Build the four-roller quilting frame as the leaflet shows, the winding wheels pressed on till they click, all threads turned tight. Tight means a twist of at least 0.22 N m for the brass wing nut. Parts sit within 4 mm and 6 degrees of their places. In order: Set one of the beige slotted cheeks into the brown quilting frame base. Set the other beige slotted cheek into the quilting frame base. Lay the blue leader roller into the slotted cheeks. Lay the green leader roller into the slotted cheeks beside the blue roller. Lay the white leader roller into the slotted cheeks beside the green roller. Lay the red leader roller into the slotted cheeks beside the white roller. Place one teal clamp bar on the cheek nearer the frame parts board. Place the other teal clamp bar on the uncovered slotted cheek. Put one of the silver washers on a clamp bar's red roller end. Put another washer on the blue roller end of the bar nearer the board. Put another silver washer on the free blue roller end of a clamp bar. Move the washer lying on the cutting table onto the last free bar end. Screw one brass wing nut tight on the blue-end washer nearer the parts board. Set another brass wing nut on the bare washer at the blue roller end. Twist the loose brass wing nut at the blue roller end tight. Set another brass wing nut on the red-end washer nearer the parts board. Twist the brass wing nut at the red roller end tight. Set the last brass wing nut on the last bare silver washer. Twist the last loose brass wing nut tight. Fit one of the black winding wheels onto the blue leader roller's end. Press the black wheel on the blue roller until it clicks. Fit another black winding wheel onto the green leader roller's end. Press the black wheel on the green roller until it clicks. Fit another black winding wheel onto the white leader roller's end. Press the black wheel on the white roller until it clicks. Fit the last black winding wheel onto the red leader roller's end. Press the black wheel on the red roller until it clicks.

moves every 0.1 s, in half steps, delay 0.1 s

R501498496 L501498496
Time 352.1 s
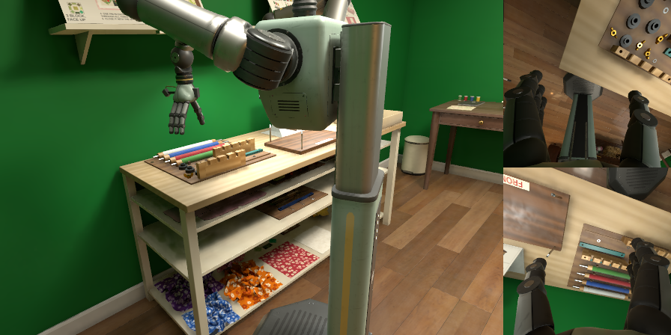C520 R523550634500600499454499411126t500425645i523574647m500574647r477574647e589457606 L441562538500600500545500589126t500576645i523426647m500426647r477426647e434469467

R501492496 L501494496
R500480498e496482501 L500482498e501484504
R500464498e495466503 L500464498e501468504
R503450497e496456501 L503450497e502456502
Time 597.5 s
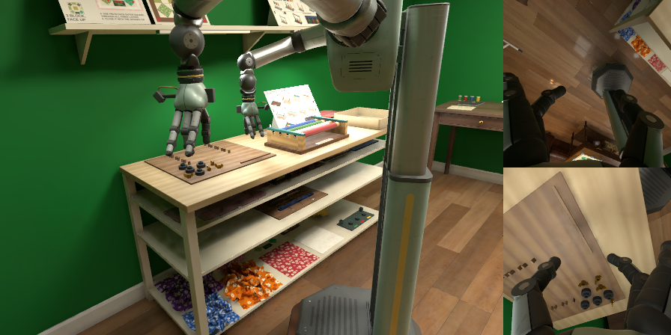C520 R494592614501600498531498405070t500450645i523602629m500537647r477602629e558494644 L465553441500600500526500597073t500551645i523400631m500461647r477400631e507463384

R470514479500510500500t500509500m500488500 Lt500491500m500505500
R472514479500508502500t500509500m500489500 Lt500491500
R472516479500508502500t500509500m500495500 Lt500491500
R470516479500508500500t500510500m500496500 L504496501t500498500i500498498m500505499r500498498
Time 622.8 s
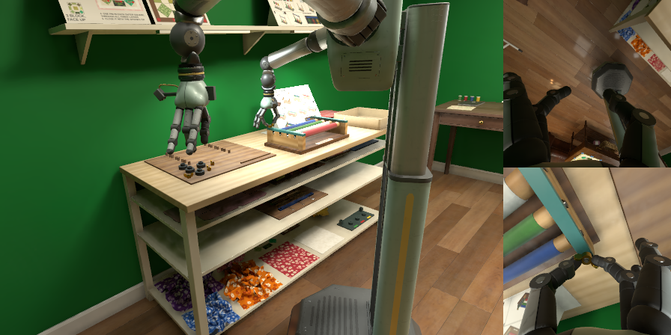C520 R521596682502600499406501467014t500482644i523579645m500514645r477579644e579494649 L466552441500600500526500597050t500535645i523402633m500467647r477401633e507463384

R506496493500438502500t500495501i500515491m500507502
R503490497500452502500t500494501i500513491m500507501r500512492
R500480498500478500500t500497501i500510492m500503501r500508494
R492466490500490500500i500506495r500506495
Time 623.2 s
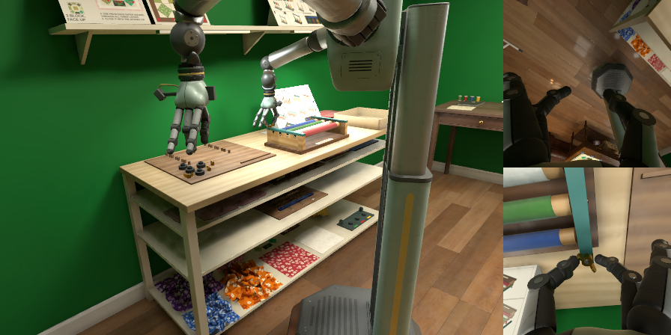C520 R522595681502600499426500433024t500478645i523597634m500520647r477596634e580493650 L466552441500600500526500597050t500535645i523402633m500467647r477401633e507463384

R482454478500490500500
R466456458500482500500i500502498
R449468435500472500500
R434480418500464502500
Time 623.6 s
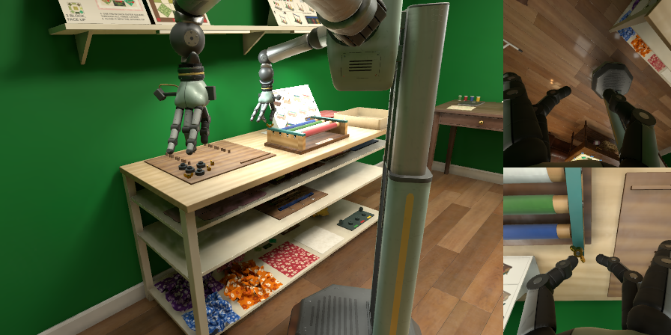C520 R518587677502600499433500426027t500477645i523602630m500522647r477602629e580491650 L466552441500600500526500597050t500535645i523402633m500467647r477401633e507462384

R427490412498462502500i500502498e447496490
R426494410498460502500e439492487
R429494413500460502500e436486486
R446496431500468502500e446492486
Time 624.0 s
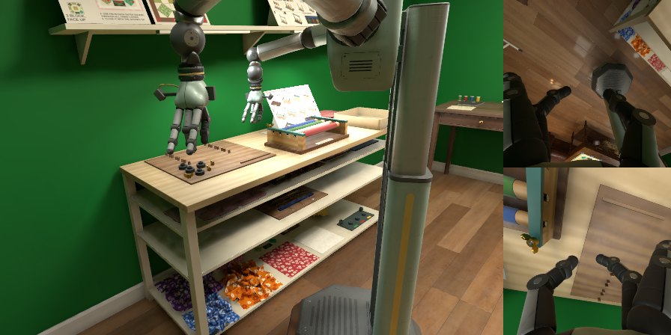C520 R502585659501600498457499410027t500477645i523601631m500521647r477602629e570489648 L466552441500600500526500597050t500535645i523402633m500467647r477401633e507462384

R464496451498478500500e458496485
R482496471498488500500
R494498489
hold
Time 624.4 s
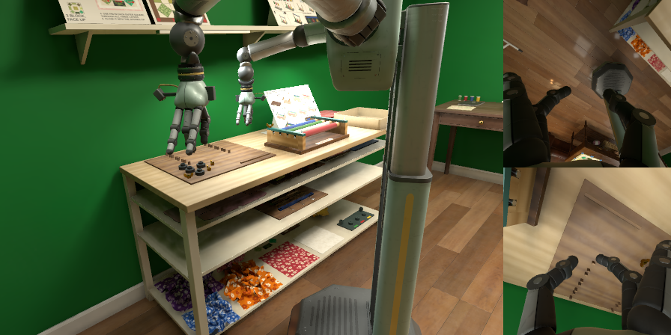C520 R493584647501600498474499404027t500477645i523601631m500521647r477602629e562488646 L465552441500600500526500597050t500535645i523402633m500467647r477401633e508462384

hold
R502498500
hold
B500500502
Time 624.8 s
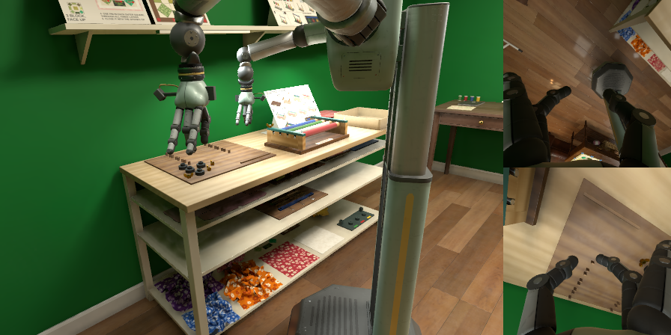C520 R493584647501600498474498404027t500477645i523601631m500521647r477602629e562488646 L466552441500600500526500597050t500535645i523402633m500467647r477401633e508462384

B503503512
B507507528
B510511545
B512513557
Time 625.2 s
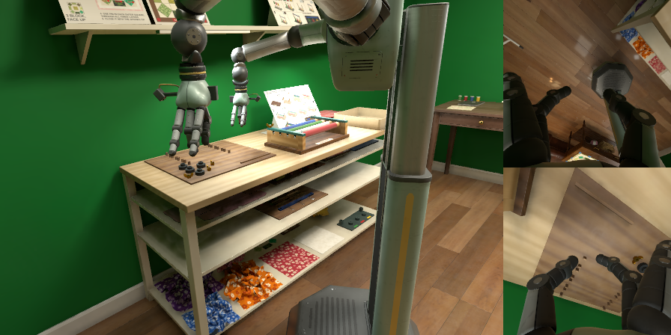C520 R483584641501600497479498402027t500477645i523601631m500521647r477602629e555488643 L468551433500600500520500598050t500535645i523402633m500467647r477401633e510462380

B513514560
B513514557
B511511546
B507507531
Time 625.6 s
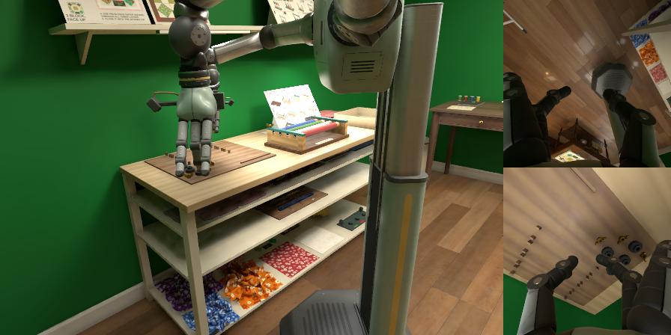C520 R453584614502600498496499400027t500477645i523601631m500521647r477602629e524488630 L474552407500600500503500600050t500535645i523401633m500467647r477401633e526463363

R507500508500500502500
hold
hold
R500500500
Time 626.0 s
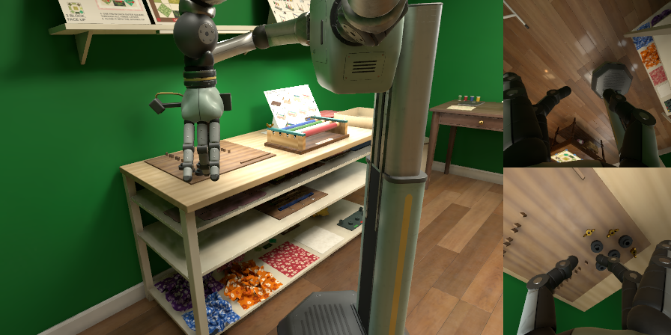C520 R448584609501600499500499400027t500477645i523601631m500521647r477602629e515488625 L477552402500600500499500600050t500535645i523402633m500467647r477401633e532463358

hold
hold
hold
hold
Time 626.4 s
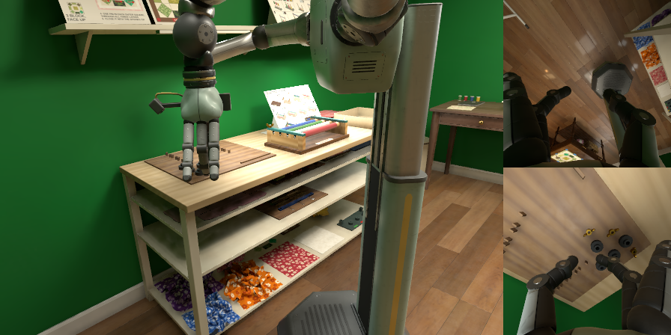C520 R448584608501600498500498400027t500477645i523601631m500521647r477602629e515488625 L476552402500600500499500600050t500535645i523402633m500467647r477401633e532462358

hold
hold
R495506487500494500500
R488518469500488500500
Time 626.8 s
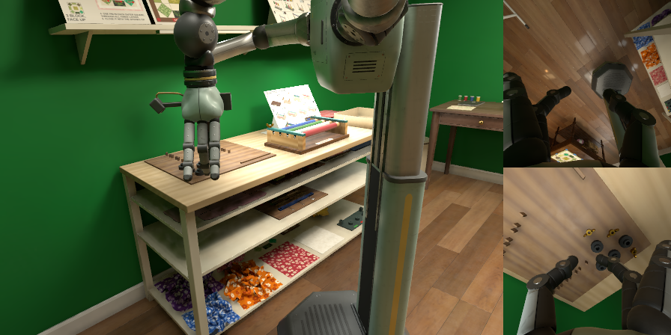C520 R448584609501600498500498400027t500477645i523601631m500521647r477602629e515488625 L476552402500600500499500600050t500535645i523402633m500467647r477401633e532462358

R479532446500480500500
R470542430500474502500
R465548419498470502500
R463550416498468502500
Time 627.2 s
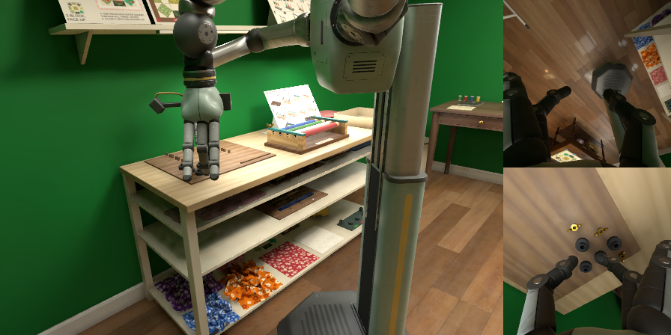C520 R442592596501600498517498401027t500477645i523601631m500521647r477602629e508491619 L476552402500600500499500600050t500535645i523402633m500467647r477401633e532462358

R462552414500466502500
R463552416500468502500
R465552417498470502500
R471546428498472502500
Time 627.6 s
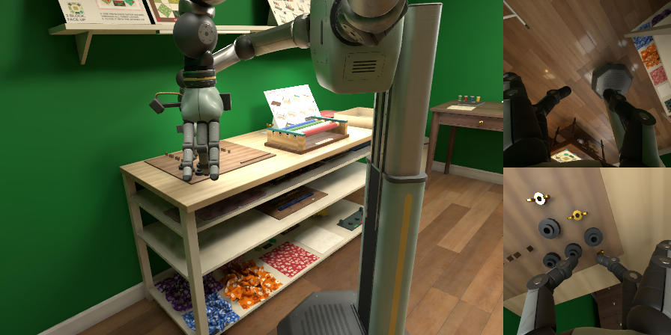C520 R433604577502600497540497409027t500477645i523601631m500521647r477602629e496498606 L476552402500600500499500600050t500535645i523402633m500467647r477401633e532462358

R480536451500480502500
R490526471500488500500
R496516489
R500508498
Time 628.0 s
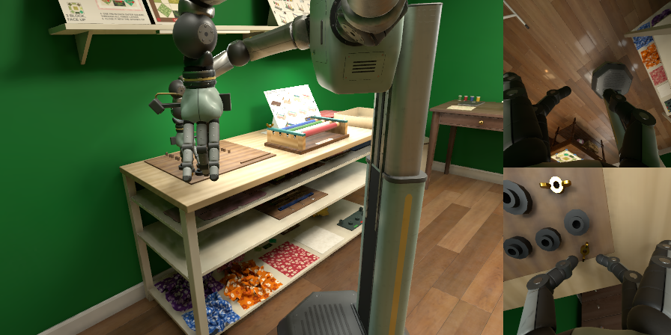C520 R429612568503600497552496415027t500477645i523601631m500521647r477602629e489503593 L476552402500600500499500600050t500535645i523402633m500467647r477401633e532463358

R502504502500500502500
hold
hold
hold
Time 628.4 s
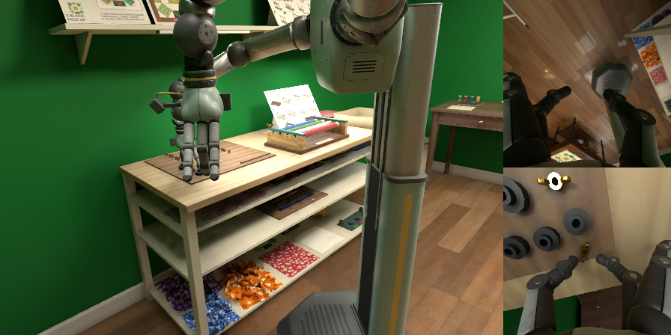C520 R429613568502600497552496415027t500477645i523601631m500521647r477602629e489504593 L476552402500600500499500600050t500535645i523402633m500467647r477401633e532463358

hold
R504498501
R503500503
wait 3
R502500500500492500500
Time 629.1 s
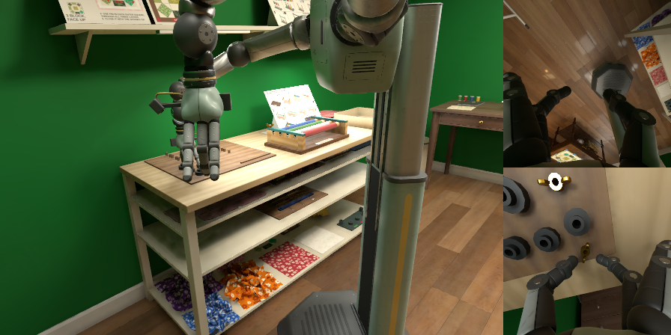C520 R429613568502600497552496415027t500477645i523601631m500521647r477602629e489504593 L476552402500600500499500600050t500535645i523402633m500467647r477401633e532463358

R500504500500484498500
R498514502500482498500
R498522500500482498500
R502520500
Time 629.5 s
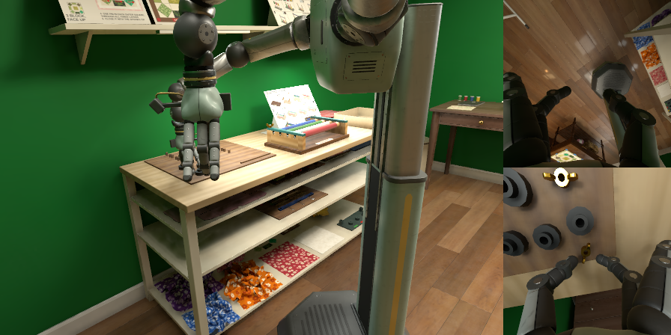C520 R428614568503600497560496420027t500477645i523601631m500521647r477602629e488505590 L476552402500600500499500600050t500535645i523402633m500467647r477401633e532463358

R502514500500496500500
R502508502
hold
R504498501
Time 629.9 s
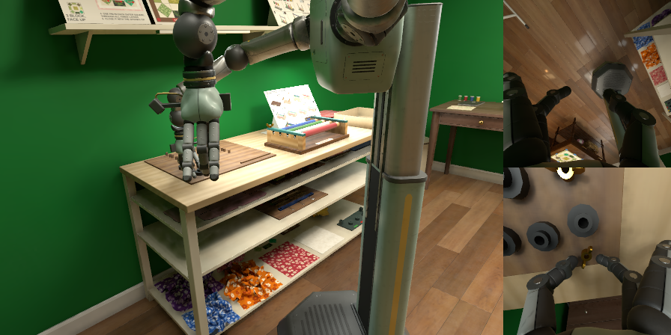C520 R428618568504600497564495423027t500477645i523601631m500521647r477602629e487507587 L476552402500600500499500600050t500535645i523402633m500467647r477401633e532463358

hold
hold
hold
R502502502
R502506502
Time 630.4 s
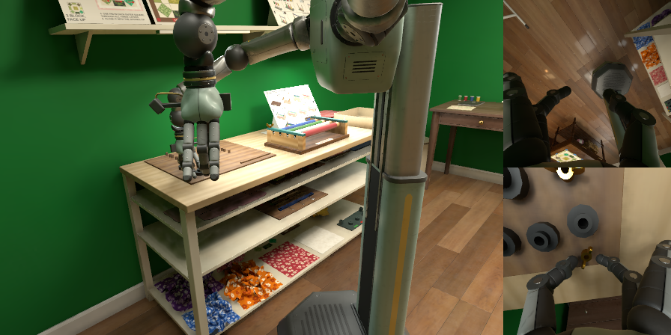C520 R428618568504600498564496423027t500477645i523601631m500521647r477602629e487507587 L476552402500600500499500600050t500535645i523402633m500467647r477401633e532463358

R504508501
R504508499
R504508499
R504498501
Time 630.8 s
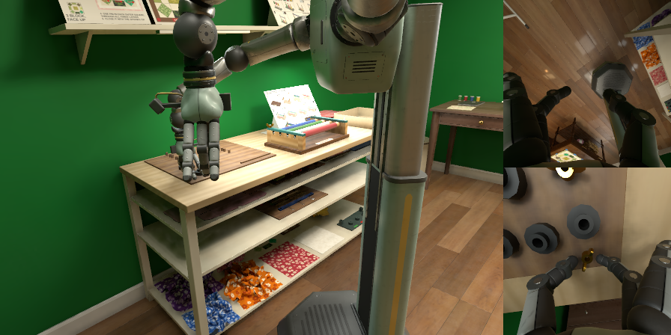C520 R428620568504600498564496423027t500477645i523601631m500521647r477602629e487508586 L476552402500600500499500600050t500535645i523402633m500467647r477401633e532463358

hold
R502498500
hold
hold
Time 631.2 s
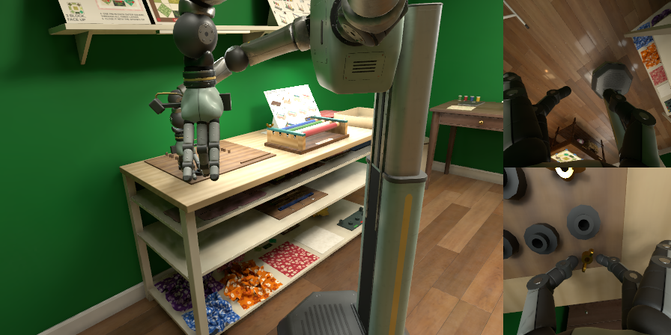C520 R428620568504600498564496423027t500477645i523601631m500521647r477602629e487508586 L476552402500600500499500600050t500535645i523402633m500467647r477401633e532463358

hold
Rt500501500i500502498m500498500
Rt500505500m500495500
Rt500506500m500494500
Rt500506500m500494500
Rt500506500m500494500
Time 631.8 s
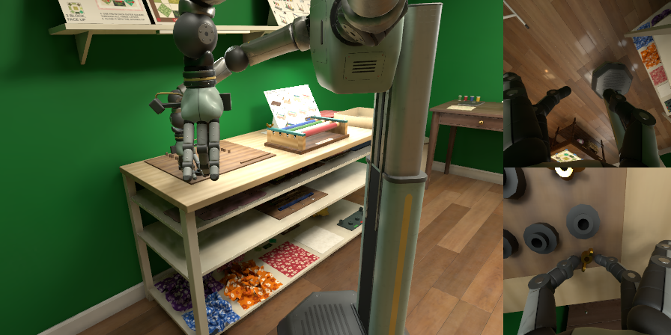C520 R428620568504600497564496423020t500480645i523600631m500518647r477602629e487508586 L476552402500600500499500600050t500535645i523402633m500467647r477401633e532463358

Rt500503499m500496499
Rt500506498i500501499m500490496r500497503
R502496500t500509496i500497502m500485493r500495504
R502492500t500510496i500494505m500484493r500494505
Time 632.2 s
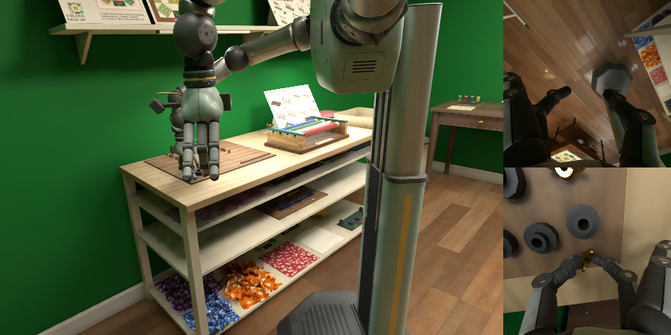C520 R428620568504600497564496423013t500483645i523600632m500514647r477602629e487508586 L476552402500600500499500600050t500535645i523402633m500467647r477401633e532463358

R502484500t500511495i500493505m500484493r500494505
R503466503500496500500t500511496i500495503r500494505
R505446505500490500500i500496503r500493505
R510428510500474500500i500494504r500493505
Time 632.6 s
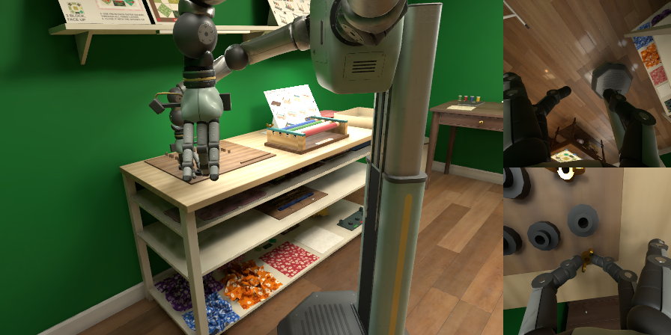C520 R428616568504600498565496424011t500484644i523591638m500513646r477595635e487506588 L476552402500600500499500600050t500535645i523402633m500467647r477401633e532463358

R513420513500458502500i500493504r500493504
R516418520500442502500i500497502r500493504
R518422522500432500500i500498501r500493504
R518426522500432500500i500498501r500493504
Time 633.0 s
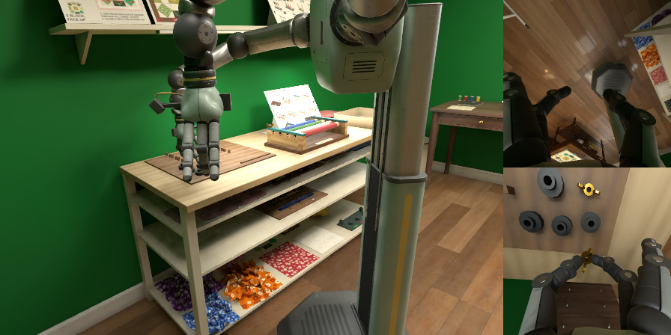C520 R430600571503600499584497446011t500484645i523585642m500513646r477587640e489494597 L476552402500600500499500600050t500535645i523402633m500467647r477401633e532463358

R516432520498436500500i500499501r500493503
R515446518500450500500i500498501
R510464512500468500500
R507482506500484500500i500502499r500499501
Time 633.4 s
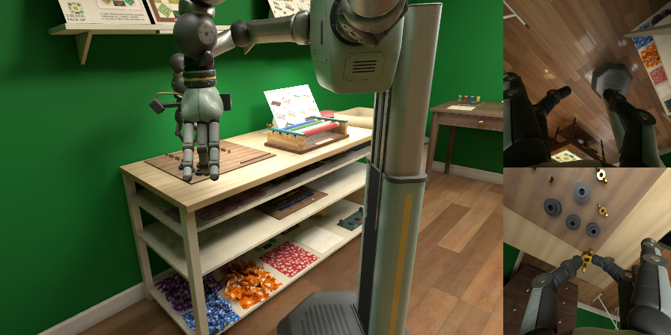C520 R433586575504600500599496489011t500484645i523585643m500513646r477579644e493483603 L476552402500600500499500600050t500535645i523402633m500467647r477401633e532463358

Ri500500499
hold
Ri500501499
Ri500497501
